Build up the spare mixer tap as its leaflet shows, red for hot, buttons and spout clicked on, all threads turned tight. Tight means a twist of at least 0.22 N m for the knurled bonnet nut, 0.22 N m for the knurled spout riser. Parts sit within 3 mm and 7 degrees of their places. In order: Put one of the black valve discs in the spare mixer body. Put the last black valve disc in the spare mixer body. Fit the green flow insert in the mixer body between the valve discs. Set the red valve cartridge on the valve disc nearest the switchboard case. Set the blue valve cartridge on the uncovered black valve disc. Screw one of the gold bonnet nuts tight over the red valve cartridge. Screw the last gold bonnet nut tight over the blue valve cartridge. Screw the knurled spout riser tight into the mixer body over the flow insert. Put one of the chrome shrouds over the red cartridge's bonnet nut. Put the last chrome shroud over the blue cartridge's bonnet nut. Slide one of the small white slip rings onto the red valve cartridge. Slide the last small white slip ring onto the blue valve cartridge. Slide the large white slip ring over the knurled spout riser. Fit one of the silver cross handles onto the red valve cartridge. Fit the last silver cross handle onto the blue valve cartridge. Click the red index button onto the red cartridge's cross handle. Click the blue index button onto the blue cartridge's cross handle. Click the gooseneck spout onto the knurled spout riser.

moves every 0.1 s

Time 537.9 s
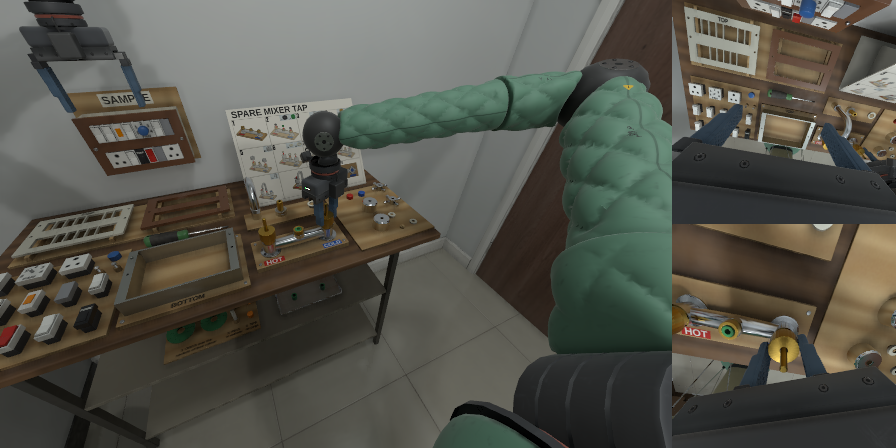C539 R493595376500600500573500568039e618521368 L382530387500600500592500538110e337494270 E477538

R499499499501557500500
R499499499500557500500e493492501
R499499499500556500500
R499499499500558499500
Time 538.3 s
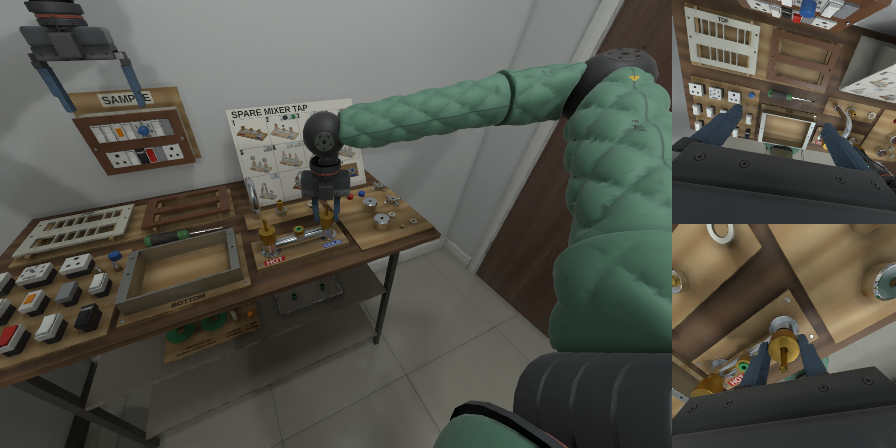C539 R493595376500600500600500492039e618517367 L382530387500600500592500538110e337494270 E477538

R499499499500557499500e494493502
R499499499500556499500
R500499499500557499500e493493502
R500499499500557499500
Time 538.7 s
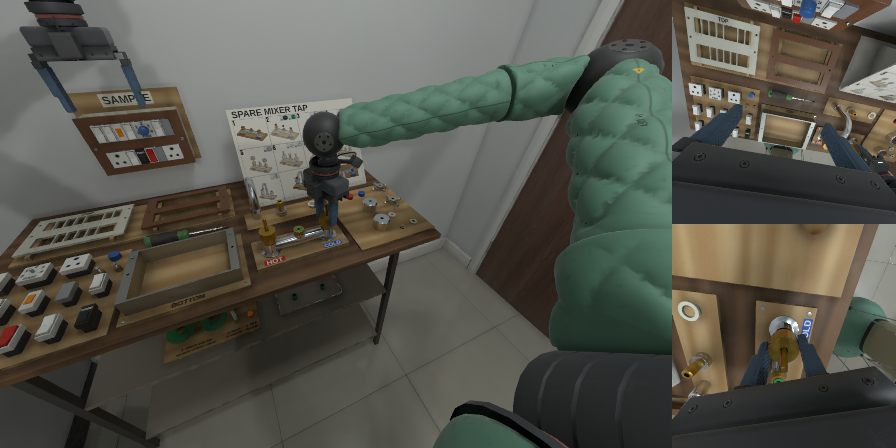C539 R493595376500600500562500421039e617514366 L382531387500600500592500538110e337494270 E477538

R500499499500552499500e491493502
R500499499500534499500
hold
R500499498500502500500
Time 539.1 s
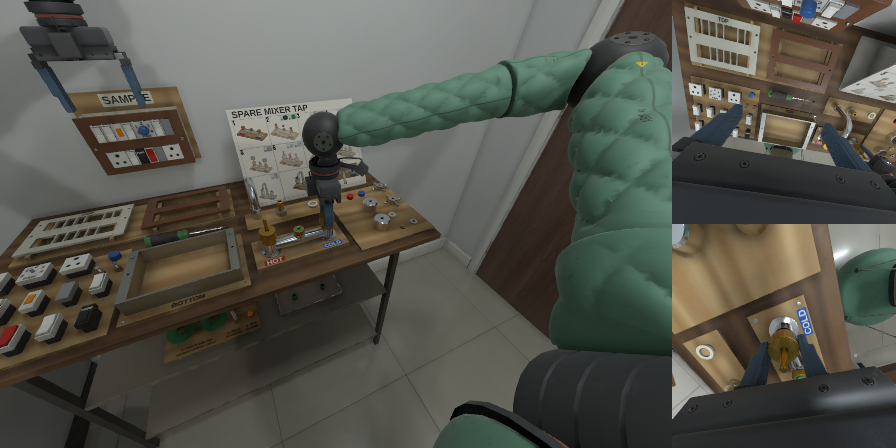C539 R493595376500600500526500403039e616512366 L382530387500600500592500538110e337494270 E477538

hold
R500499498500500500510
hold
hold
R500498499
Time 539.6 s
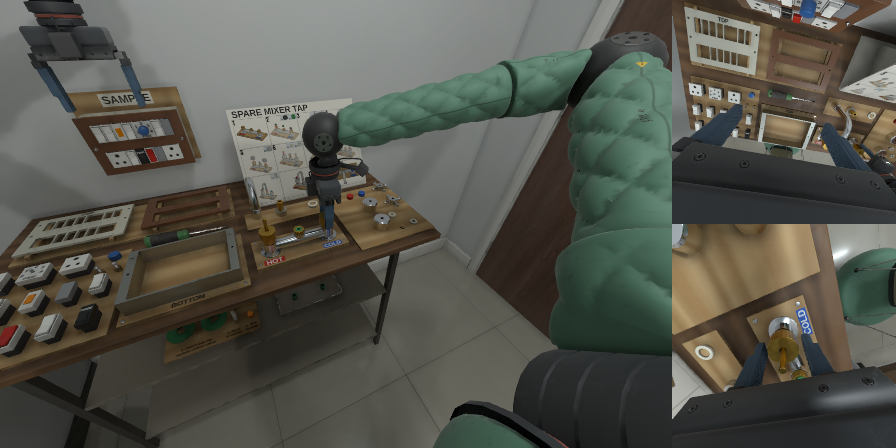C539 R493595376500600500526500403049e616512366 L382530387500600500592500538110e337494270 E477538

R500498499500496500500
R500498499500477500500
R500499499500457500500e496506504
R500499499500446500500
